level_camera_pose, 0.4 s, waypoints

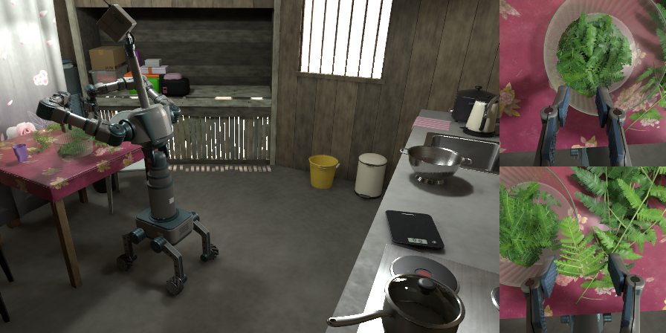R -1057 736 2350, -22 97 14, 50 -1 86, 63. L -1146 735 2190, -19 96 20, 50 -8 86, 34. Base. Camera 928, 0 41 91, 100 0 0
R236684838478597514550499586063 L214684797481596520550492586034 B500500500

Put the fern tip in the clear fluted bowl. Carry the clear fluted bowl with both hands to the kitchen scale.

R236684838478597513550500586053 L214684798481596520550492586034 B502569501
